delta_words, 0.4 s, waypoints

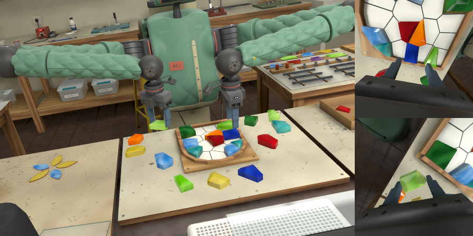R -131 503 1032, 0 100 0, 82 0 -57, 64. L 129 501 974, 0 100 0, -12 0 99, 62. Camera 1371, -6 43 90, 99 13 0

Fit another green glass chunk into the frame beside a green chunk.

R right 85 up 16 near 4 cw 28 close 10 L right 118 up 4 away 83 cw 5 open 18
